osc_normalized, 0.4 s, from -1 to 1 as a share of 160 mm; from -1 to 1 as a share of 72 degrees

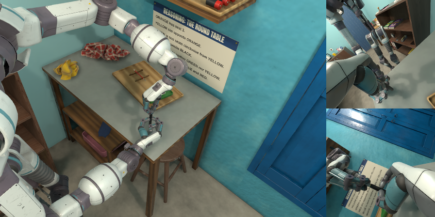R 571 193 105, 14 96 25, 99 -15 2, 0, tips 24 43 134, 27 69 136, 8 56 79. L 570 190 173, 1 -2 -100, 91 41 0, 0, tips 22 -47 153, 34 -67 155, 9 -66 154. Base. Camera 368 -681 1110, 20 67 -72, 98 -20 8

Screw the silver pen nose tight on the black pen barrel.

[0.000, 0.000, 0.000, 0.000, 0.000, 0.000, 1.00, 0.000, 0.000, 0.000, 0.000, 0.000, 0.000, 0.000, 0.000, 0.000, -0.011, -0.016, -0.004, 0.000, -0.002, -0.692, 1.00, 0.000, 0.000, 0.000, 0.000, 0.000, 0.000, 0.000, 0.000, 0.000, 0.000, 0.000, 0.000]
